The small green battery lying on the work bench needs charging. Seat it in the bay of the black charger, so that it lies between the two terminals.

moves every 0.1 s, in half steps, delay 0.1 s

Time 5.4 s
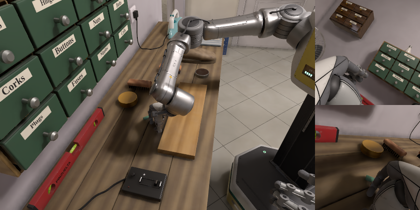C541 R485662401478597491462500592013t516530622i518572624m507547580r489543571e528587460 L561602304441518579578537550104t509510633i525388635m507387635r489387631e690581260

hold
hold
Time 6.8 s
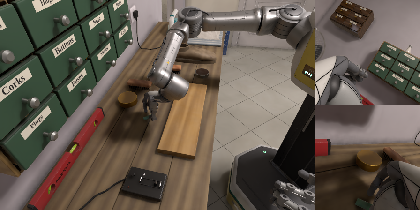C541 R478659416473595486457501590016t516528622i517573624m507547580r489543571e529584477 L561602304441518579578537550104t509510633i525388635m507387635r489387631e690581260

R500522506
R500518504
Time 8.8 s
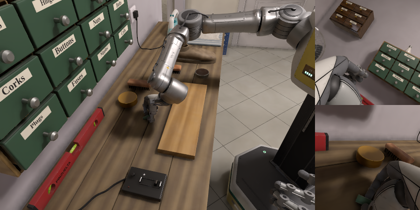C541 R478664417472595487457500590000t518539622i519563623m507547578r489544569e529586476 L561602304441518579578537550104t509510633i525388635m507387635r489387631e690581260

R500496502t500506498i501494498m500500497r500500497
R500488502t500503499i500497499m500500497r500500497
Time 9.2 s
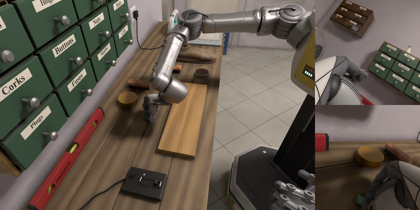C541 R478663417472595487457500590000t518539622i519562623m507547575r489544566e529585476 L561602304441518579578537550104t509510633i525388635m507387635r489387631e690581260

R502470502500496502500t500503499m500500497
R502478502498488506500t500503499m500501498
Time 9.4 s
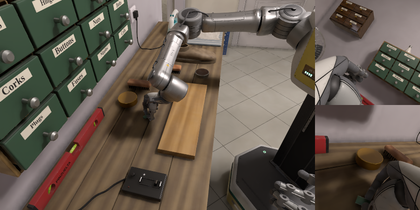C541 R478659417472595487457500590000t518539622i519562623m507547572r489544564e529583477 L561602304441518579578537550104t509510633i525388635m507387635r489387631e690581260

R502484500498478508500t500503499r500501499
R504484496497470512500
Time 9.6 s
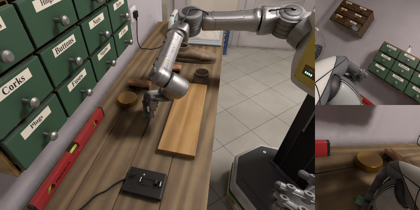C541 R478658417471595485454500589000t518539622i519562623m507547571r489545563e529582479 L561602304441517579578537550104t509510633i525388635m507387635r489387631e690581260

R505484490497466514500t500504499
R507484484497464514500t500503499m500500499
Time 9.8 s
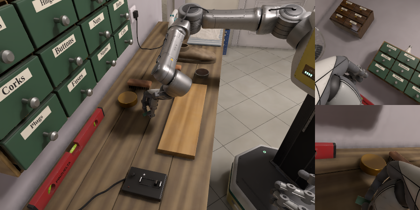C541 R478656416468593480442498582000t518539622i519562623m507548571r489545563e530580483 L561602304441518579578537550104t509510633i525388635m507387635r489387631e690581260

R507484476497464514500t500504499i501497499
R506484472497464514500t500503499
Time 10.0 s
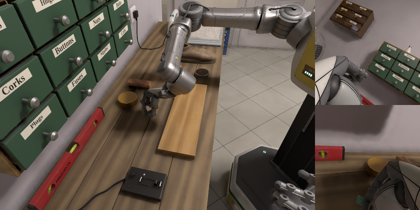C541 R479654414467591475432495574000t518540622i519562623m507548570r489545563e531578486 L561602304441518579578537550104t509510633i525388635m507387635r489387631e690581260

R506486468497464512500t500503499
R506486466497464512500t500504499i500497499
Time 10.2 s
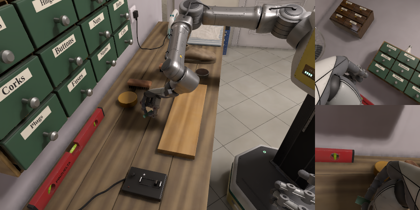C541 R479653411466590471426493567000t518540622i519562623m507548570r489545563e531578487 L561602304441518579578537550104t509510633i525388635m507387635r489387631e690581260

R506486462495464512500t500505499i500496499r500501499
R506488458495464512500t500506498i500495498m500501499
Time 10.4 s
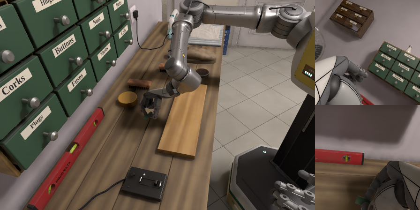C541 R480652406467588465416489554000t518540622i519562623m507548570r489545562e532577489 L561602304441518579578537550104t509510633i525388635m507387635r489387631e690581260

R509490456495464512500t500507497i501494497r500501498
R507490452497464510500t500508497i501493497m500501499
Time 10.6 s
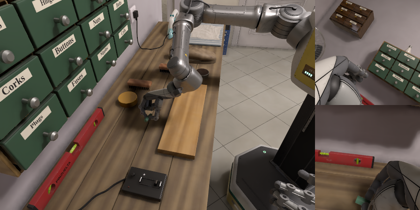C541 R480651402468586461412488546000t518540622i519562623m507548569r489546562e532577489 L561602304441518579578537550104t509510633i525388635m507387635r489387631e690581260

R505490450497462510500t500509496i501492496m500500499
R503490446495462510500t500509496
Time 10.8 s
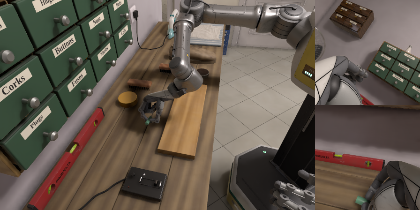C541 R481649395471585455406484531000t518540622i519562623m507549569r489547561e532577489 L561602304441518579578537550104t509510633i525388635m507387635r489387631e690581260

R503492446496462508500t501509496i502491496
R503492444498462508500t500509497
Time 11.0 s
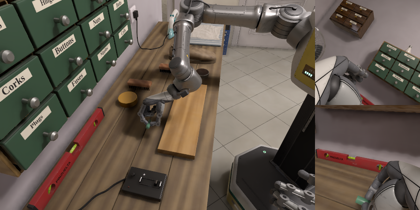C541 R481649389474583451403481518000t518540622i519562623m507549568r489547560e532577488 L561602304441518579578537550104t509510633i525388635m507387635r489387631e690581260

R503492442498462508500t500509497
R501494440498462508500t500509496
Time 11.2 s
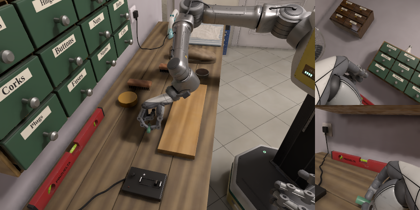C541 R482648383479582447402478504000t518540622i520562623m507549568r489547560e531577487 L561602304441518579578537550104t509510633i525388635m507387635r489387631e690581260

R500494440498464508500t500510496
R500494440498464506500t500510496
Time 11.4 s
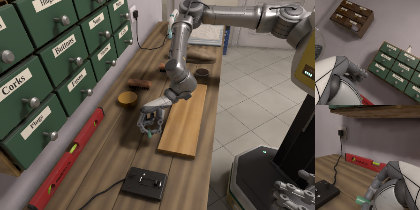C541 R482648378483582445403476494000t518540622i520562623m507549568r489547560e531577486 L561602304441518579578537550104t509510633i525388635m507387635r489387631e690581260

R500494440498462504500t500509496e491482451
R498496440500462504500t500509496
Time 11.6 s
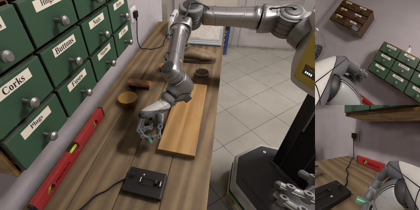C541 R482647371489581443405474482000t518540622i520562623m507549568r489547560e530577482 L561602304441518579578537550104t509510633i525388635m507387635r489387631e690581260

R498498440500462504500t501510496
R498498440502462504500t501510496
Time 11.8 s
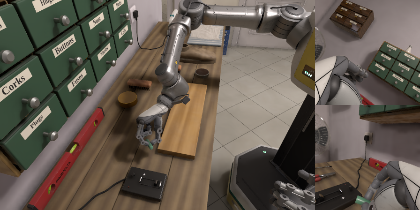C541 R482647363497581442410473466000t518540622i520562623m507549568r489547560e529573473 L561602304441518579578537550104t509510633i525388635m507387635r489387631e690581260

R495498444502462504500t501510496
R493496446504464504500t501509496
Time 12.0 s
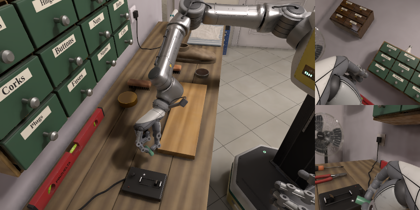C541 R482648357504582443416472453000t518540622i520562623m507549568r489547560e529567463 L561602304441518579578537550104t509510633i525388635m507387635r489387631e690581260

R495498452506464502500t501509496
R495498454508464502500t501510496
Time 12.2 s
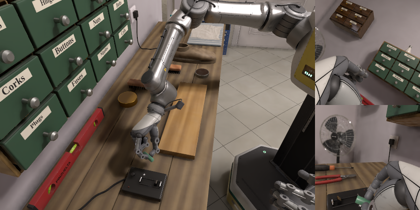C541 R482648351511583445423471442000t518540622i520562623m507549568r489547560e530562450 L561602304441518579578537550104t509510633i525388635m507387635r489387631e690581260

R496500460510464503500t501510496
R496502464512464503500t501510496
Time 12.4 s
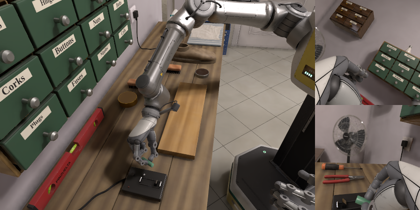C541 R481648348516584448430472434000t518540622i520562623m507549568r489547560e532561445 L561602304441517579578537550104t509510633i525388635m507387635r489387631e690581260

R498506470514464505500t501509496
R498506474514466505500t501509496
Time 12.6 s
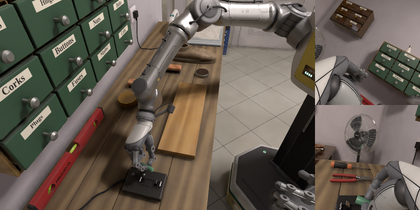C541 R481649344522586454439475425000t518540622i520562623m507549568r489547560e534562435 L561602304441518579578537550104t509510633i525388635m507387635r489387631e690581260

R499506480514468505500t501510496
R501506486514472505500t501510496
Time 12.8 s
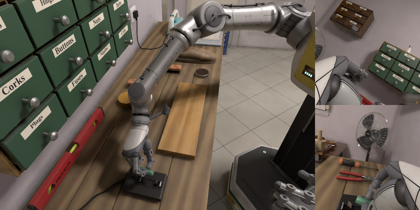C541 R481649341525589462450478416000t518540622i520562623m507549568r489547560e536565427 L561602304441518579578537550104t509510633i525388635m507387635r489387631e690581260

R502506494514476505500t501510496 L502498504
R502502498510482505500t501510496
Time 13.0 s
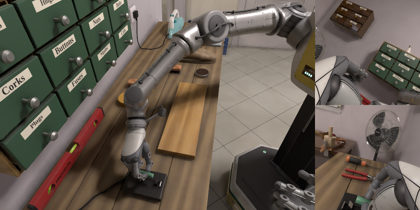C541 R481650339528591469460482410000t518540622i520562623m507549568r489547560e537570421 L561602304441518579578537550104t509510633i525388635m507387635r489387631e690581260

R502502502506490502500t500507498i500495498
R502500502502496502500t500504498i500497499
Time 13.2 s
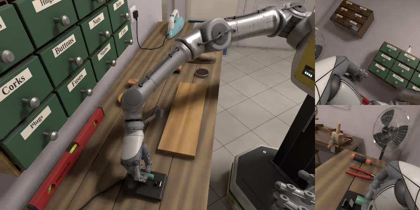C541 R481651339529593476468486406000t518540622i520562623m507549568r489547560e539575417 L561602304441518579578537550104t509510633i525388635m507387635r489387631e690581260

Rt500504498m500500501r500500501
Rt500504498r500499501
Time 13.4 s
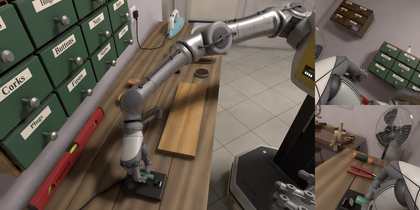C541 R480651339528593477469486406000t518540622i519562623m507549568r489547560e539576416 L561602304441518579578537550104t509510633i525388635m507387635r489387631e690581260

Rt500504498m500500502r500499502
R504496504
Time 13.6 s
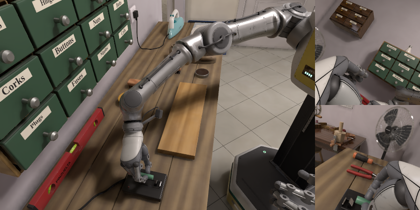C541 R480651339528593477469486406000t518540622i519562623m507548569r489546561e539576416 L561602304441518579578537550104t509510633i525388635m507387635r489387631e690581260

hold
R512500497500500496500
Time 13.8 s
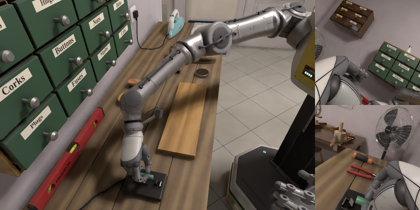C541 R480651339528593476469486406000t518540622i519562623m507548570r489546562e539576416 L561602304441518579578537550104t509510633i525388635m507387635r489387631e690581260

R519504491500500494500
R514508493500500494500
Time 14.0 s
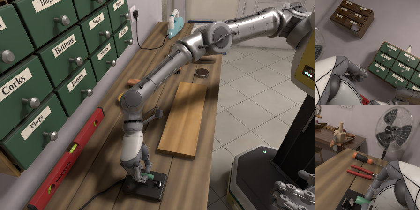C541 R481651338529593477468486406000t518540622i519562623m507548570r489546562e539576416 L561602304441518579578537550104t509510633i525388635m507387635r489387631e690581260

R504510500498502494500
R502512504
